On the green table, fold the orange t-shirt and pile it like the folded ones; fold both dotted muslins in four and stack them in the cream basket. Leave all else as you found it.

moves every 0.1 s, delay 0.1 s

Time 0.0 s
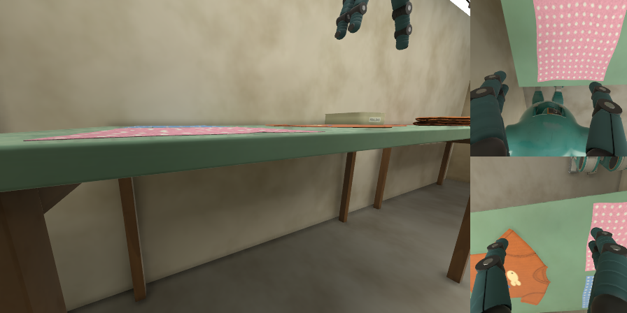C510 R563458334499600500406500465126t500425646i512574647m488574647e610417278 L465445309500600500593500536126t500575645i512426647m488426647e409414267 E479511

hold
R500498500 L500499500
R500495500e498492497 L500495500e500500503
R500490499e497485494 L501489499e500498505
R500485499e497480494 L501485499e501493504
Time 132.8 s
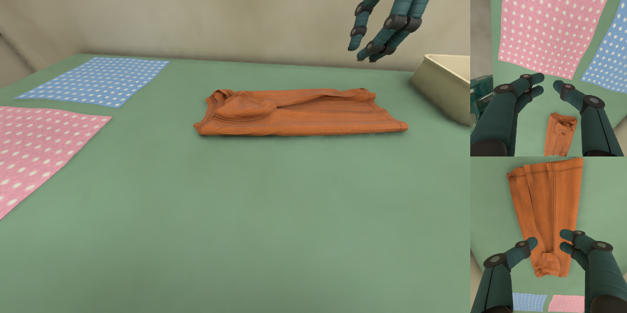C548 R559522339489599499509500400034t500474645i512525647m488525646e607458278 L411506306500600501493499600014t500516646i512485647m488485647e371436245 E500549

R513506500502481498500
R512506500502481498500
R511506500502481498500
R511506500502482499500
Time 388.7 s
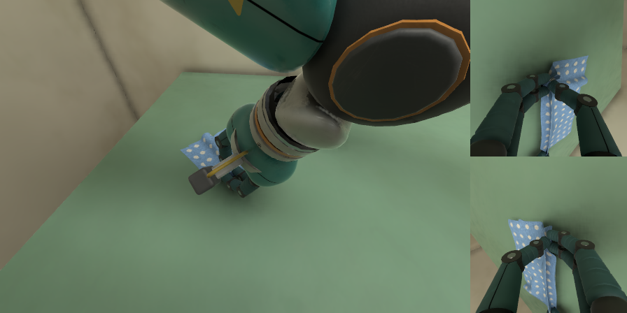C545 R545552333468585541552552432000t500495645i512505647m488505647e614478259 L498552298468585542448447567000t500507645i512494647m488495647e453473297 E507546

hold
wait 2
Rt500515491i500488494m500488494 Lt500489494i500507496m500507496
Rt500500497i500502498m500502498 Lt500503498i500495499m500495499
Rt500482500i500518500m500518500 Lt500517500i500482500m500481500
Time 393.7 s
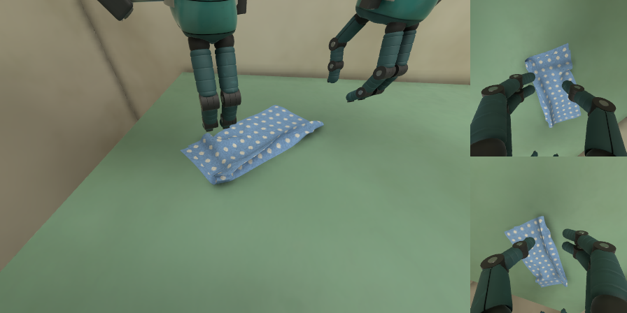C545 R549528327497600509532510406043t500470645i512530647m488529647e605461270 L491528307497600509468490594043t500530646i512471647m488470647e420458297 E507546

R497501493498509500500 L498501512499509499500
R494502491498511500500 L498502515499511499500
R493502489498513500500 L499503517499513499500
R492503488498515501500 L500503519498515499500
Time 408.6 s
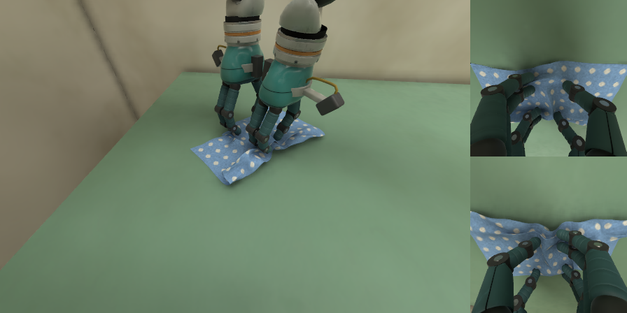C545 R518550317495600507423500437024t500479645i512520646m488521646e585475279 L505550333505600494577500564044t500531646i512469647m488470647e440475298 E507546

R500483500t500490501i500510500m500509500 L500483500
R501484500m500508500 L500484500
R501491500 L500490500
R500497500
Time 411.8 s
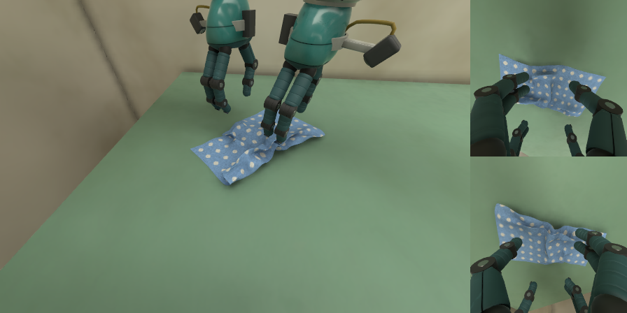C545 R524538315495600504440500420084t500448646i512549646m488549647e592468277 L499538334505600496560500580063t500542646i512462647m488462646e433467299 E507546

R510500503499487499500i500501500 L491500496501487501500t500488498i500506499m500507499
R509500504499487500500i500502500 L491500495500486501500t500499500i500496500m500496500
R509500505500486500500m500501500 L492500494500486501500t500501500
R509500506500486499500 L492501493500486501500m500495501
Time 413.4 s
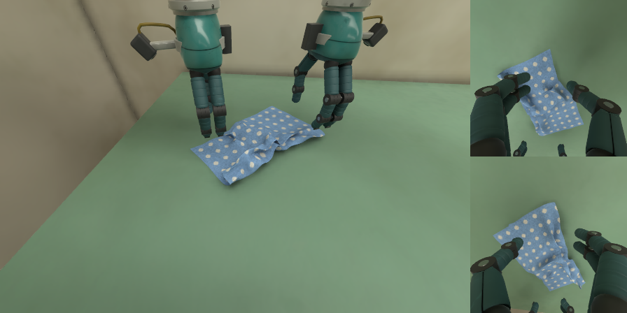C545 R537541330499600499529500404081t500450646i512549646m488548647e589469278 L489541318501600501471500596057t500537645i512464646m488463647e419466297 E507546

R498504514501482499500 L503504485499482501500
R497504513500483500500 L504505486499483501500
R497504511500485500500 L504504488499485500500
R497503509501488500500 L504503490500488500500
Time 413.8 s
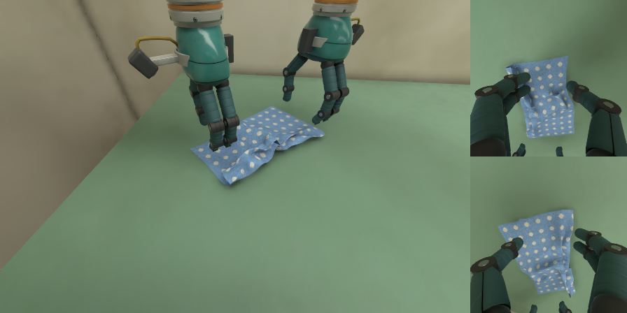C545 R536543335500600499550499414081t500450646i512549646m488548647e584470280 L490543312500600500450500586057t500537645i512464646m488463647e419467297 E507546

R497502507501491500500 L503502493500491500500
R498503504500494500500 L502503495500494500500
R499506502500497500500 L501506498500497500500
R499510501 L501510500
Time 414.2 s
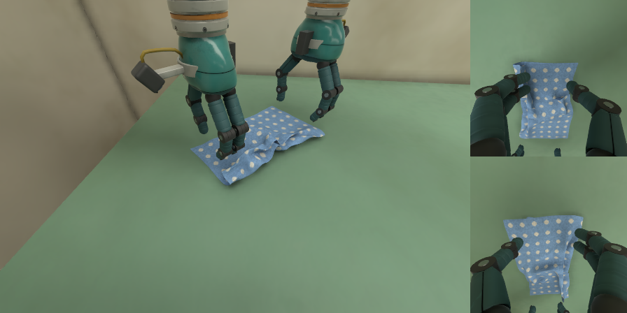C545 R535544338500600500562500422081t500450646i512549646m488548647e581470281 L491544309500600500438500578057t500537645i512464646m488463647e420468297 E507546

R500512500 L500512500
R500512500 L500512500
R500512500 L500511500500500500500
R500511500 L500510500
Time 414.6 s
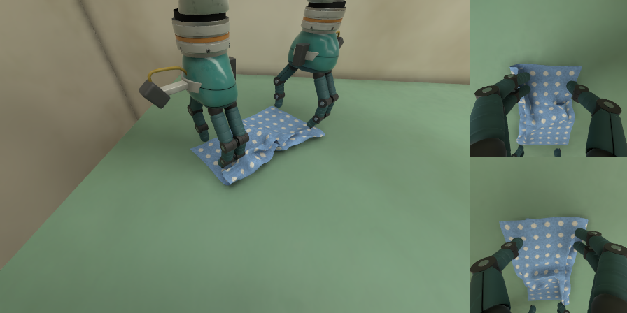C545 R534549338500600500563500422081t500450646i512549646m488548647e580473281 L491549309500600500437500578057t500537645i512464646m488463647e420471296 E507546

R500509500 L500509500
R500507500 L500507500
R500505500 L500506500
R501504500 L500504500
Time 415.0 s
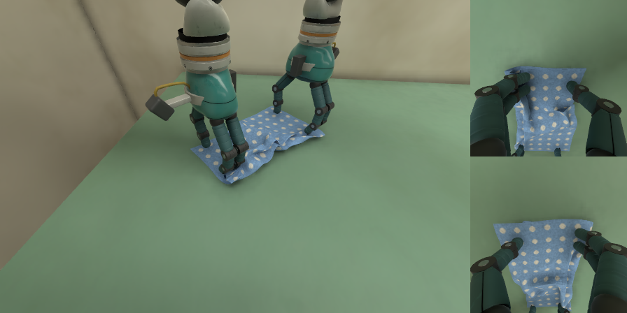C545 R534553338500600500563500422081t500450646i512549646m488548647e579475281 L491553309500600500437500578057t500537645i512464646m488463647e421474296 E507546

L500502500
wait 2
R500501500 L500501500
R500502500
R501502500 L499501499
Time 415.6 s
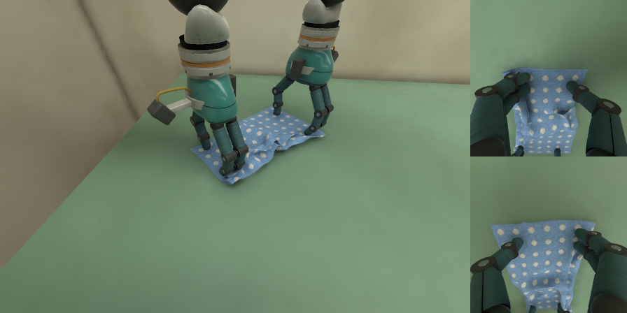C545 R535554338500600500563500422081t500450646i512549646m488548647e579476281 L491554309500600500437500578057t500537645i512464646m488463647e421474296 E507546

R502501501 L498501498
R504501503m500501500 L496501497
R504501504 L495501497i500499501
R504501504 L495501497
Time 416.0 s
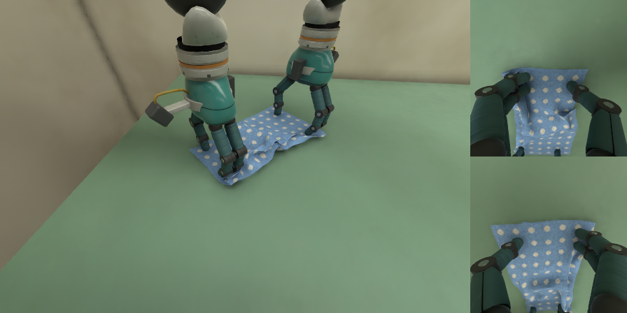C545 R535554339500600500563500422082t500450646i512549646m488549646e578476281 L491554308500600500437500578057t500538645i512464646m488463647e420474296 E507546

R505501503 L495501496
R505501503t500500499 L495501496t500501500
R505501504 L495501497
R504501504 L496501497
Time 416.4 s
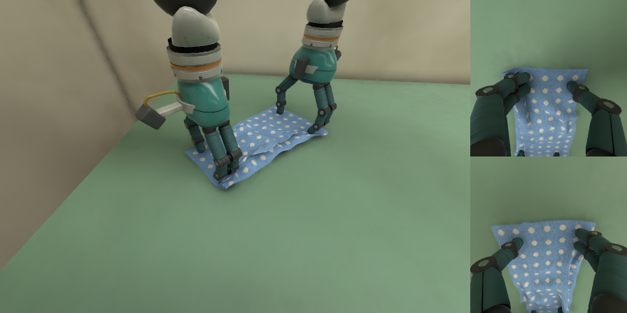C545 R537554340500600500563500422082t500450646i512549646m488549646e578476281 L489554306500600500437500578058t500538645i512463647m488463647e418474296 E507546

R503501503 L497501497
Rt500500501i500500501 Lt500501501
L499501500i500499500
hold
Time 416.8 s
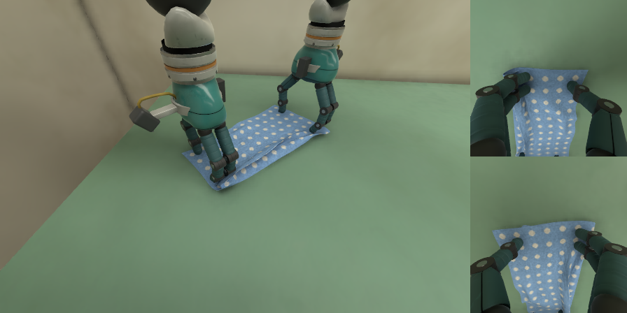C545 R538554341500600499563500422082t500450646i512549647m488549646e578476281 L488554305500600500437500578058t500538646i512463647m488463647e417474295 E507546

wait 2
Lt500501500
Lt500510500i500490500m500492500
Rt500499499 L500501499t500521499i500479499m500484500
L501501499t500525498i500470498m500477499
L501501498t500522497i500472497m500478498
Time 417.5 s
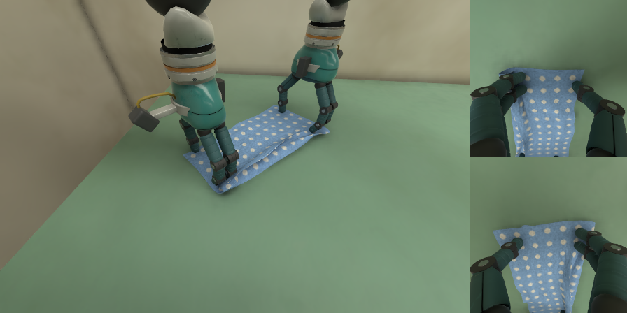C545 R538554341500600500563500422082t500450645i512549647m488549646e578476281 L488554305500600500437500578080t500550646i512451647m488454647e417474295 E507546

Ri500499500 L501501499t500517498i500480497m500480498
L502500499t500501500i500499500m500491499
L502500499t500495502i500509502m500502501
Rt500500501 L502500499t500494501i500511502m500506501
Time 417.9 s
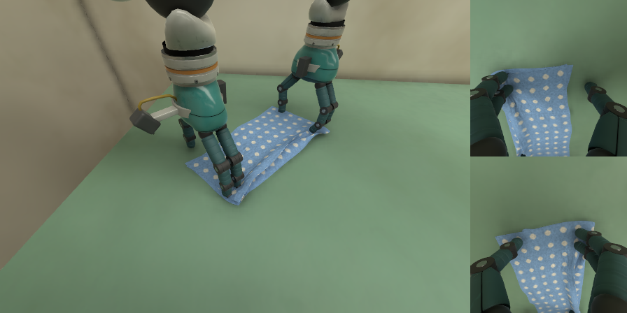C545 R538554341500600499563500422083t500449645i512549647m488549646e578476281 L488554305500600500437500578116t500565644i512431645m488434646e417474295 E507546

L501500499
L501500499
Rt500501500i500499500 L501500499
R500501500500499500500 L501500498
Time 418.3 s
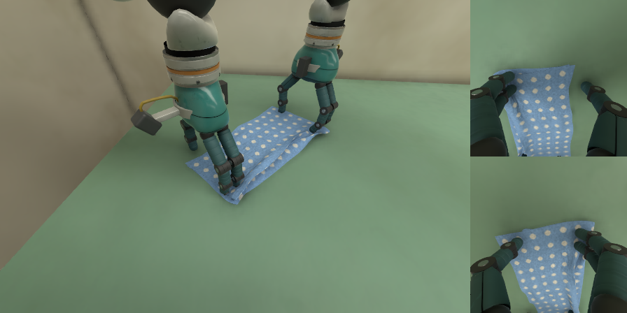C545 R538554341500600500563500422083t500450646i512549647m488549646e578476281 L489554304500600500437500578104t500561645i512440646m488440646e418475295 E507546

L501500498
hold
L501500499
L502500498
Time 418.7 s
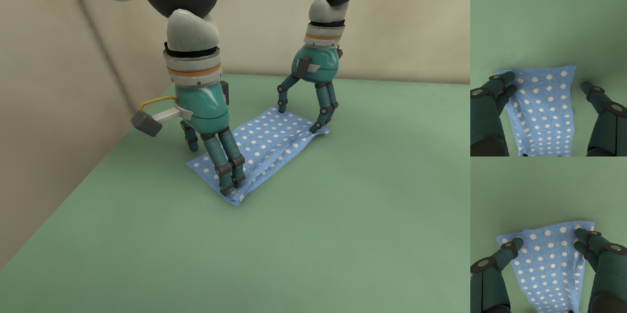C545 R538554341500600500563500423082t500450646i512549647m488549646e578476281 L489554303500600500437500578104t500561645i512440646m488440647e418475295 E507546

hold
hold
Ri500500499
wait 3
R500500500i500500501 L500499500
R500498500 L500497500
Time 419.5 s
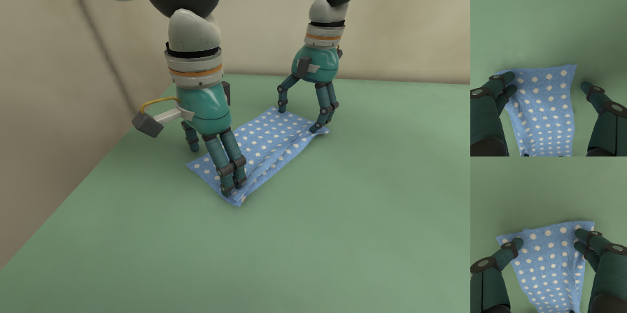C545 R538554341500600500563500423082t500450646i512549646m488549646e578476281 L489554303500600500437500578104t500561645i512440646m488440647e418475295 E507546

R500495500 L500495500
R500493500 L500494500
R500492500500501500500 L500493501
R500492500 L500492501
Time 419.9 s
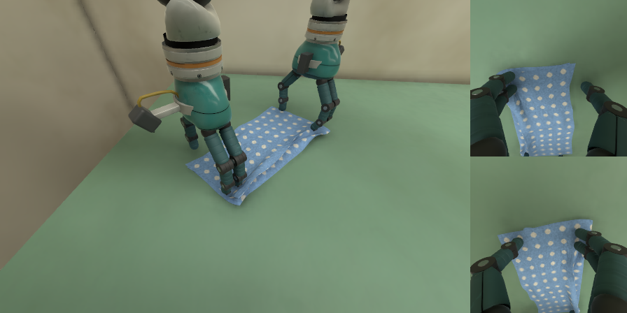C545 R538551341500600500563500422082t500450646i512549647m488549646e579475281 L489551303500600500437500578104t500561645i512440646m488440647e418473296 E507546

R500491499500501500500 L500491501500501500500
R500491499 L500491501e500491501
R500494499 L500494501
L500498500
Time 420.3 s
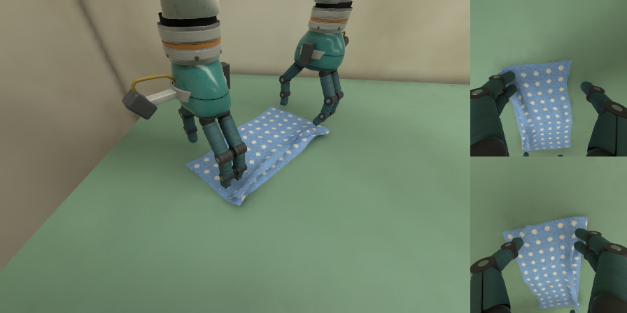C545 R538548341500600500562500422082t500450646i512549647m488549646e580473281 L489548304500600501438500578104t500561645i512440646m488440647e418470296 E507546

hold
hold
R500496499500501500500t500504500i500496500m500495500 L500497501500501500500t500496500i500505500m500504500
R500493498500502500500t500512500i500488500m500488500 L500493502500502500500t500488500i500513500m500512500
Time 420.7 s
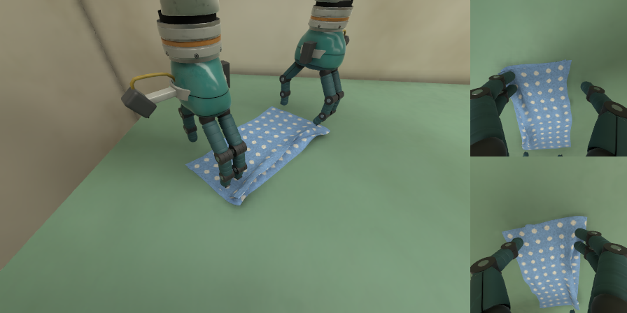C545 R538547341500600500562500421080t500451646i512548647m488548646e580472281 L489547304500600500438500578102t500560645i512441646m488441647e418470296 E507546

R501493497500503500500t500511500m500488500 L500493504500504500500i500513500m500512500
R501495495500505500500t500508500i500488500m500488500 L499495505500505500500t500492500i500513500m500512500
R501496492500507500500i500495500m500495500 L499495508500507500500t500495500i500513500m500512500
R502495489500509500500t500504500i500496500m500496500 L499495510500509500500t500496500i500512500m500512500
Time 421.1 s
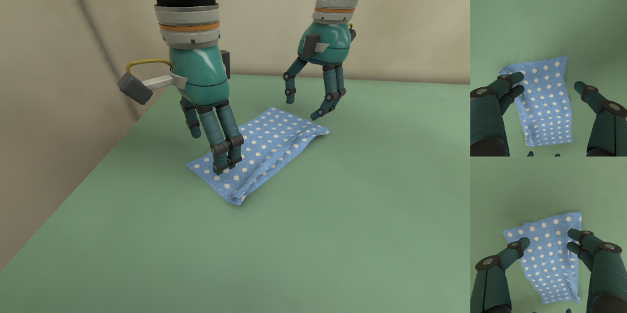C545 R539545338500600500556500417056t500462646i512535647m488535647e583471280 L489545306500600500444500583075t500549645i512457646m488456647e418468296 E507546

R502496486500511501500t500502500 L500496511500511499500t500494500i500505500m500511500
R502496484499513501500t500508499i500493499m500493499 L500496512500513499500t500492500i500505500m500505500
R501497483499515501500t500503500i500498500m500498500 L501496514501514499500t500491500i500504500m500504500
R500497483500516501500t500501500m500501500 L502497515501516499500t500498500i500502500
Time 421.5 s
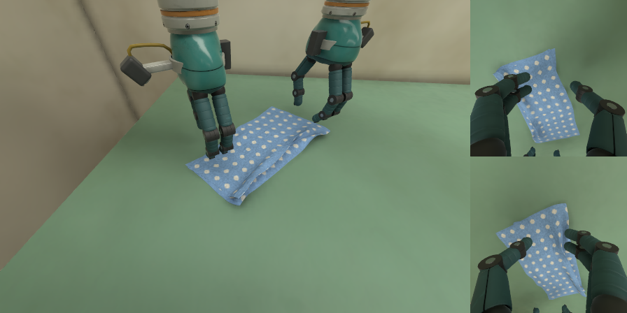C545 R540543332499600500539500408046t500468645i512531646m488531646e590469278 L489543311501600501461500592058t500541645i512465646m488465647e418467296 E507546

R499497482500517501500i500502500 L504497515500517499500t500489499i500510499m500511499
R497497481499517501500 L505497515500517500500t500495500i500501500m500501500
R496498482499518501500t500499500 L506498515501518499500t500498500i500501500m500501500
R495498483499518501500e508495496 L507498513501518499500t500500501i500497500m500496500
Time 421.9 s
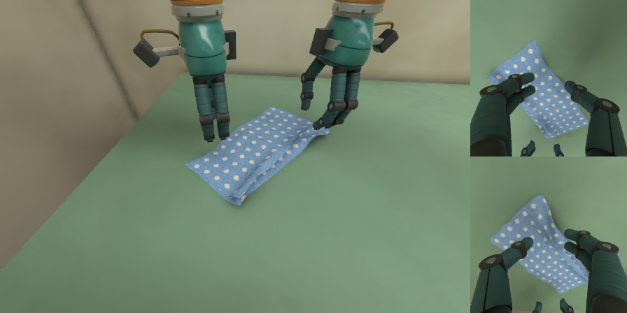C545 R538542324497600500514500401049t500466645i512533647m488533646e595469275 L491542318503600500486500599048t500534645i512469646m488470646e420466297 E507546

R494498484500518501500 L508498512500518499500i500498500
R493498485500517501500 L510498511500517499500t500499500m500498500
R493499487500516501500 L511499510500516499500
R492499489500516501500 L510499509500515499500
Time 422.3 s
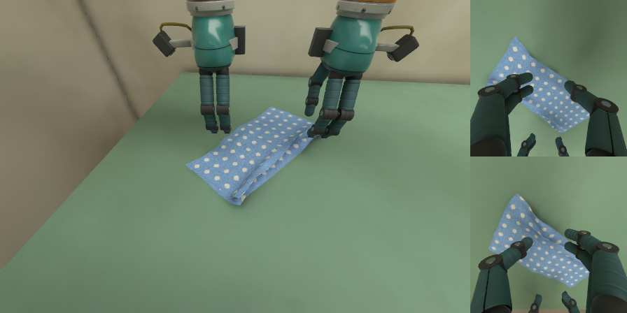C545 R536541318496600501491500400050t500466645i512533646m488533646e597467274 L495541322504600499509500600050t500534646i512467646m488467646e424467298 E507546

R491499491500514501500 L509499507500514499500
R491499493500512501500 L509500505500513499500
R492500494500512501500 L510500503500512499500
R492501495500511501500 L510501502500511499500
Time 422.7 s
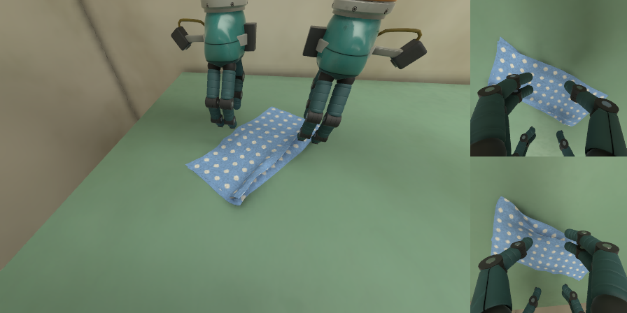C545 R532541314495600502468500405050t500466645i512533646m488533646e598468274 L500541325505600498532500595049t500534645i512467646m488467646e429467298 E507546

R492502496500511501500 L509501502500511499500
R491502497500511501500 L510502502500511499500
R491503497500511500500 L510503501500511499500
R492503498500511500500 L510504500500511499500
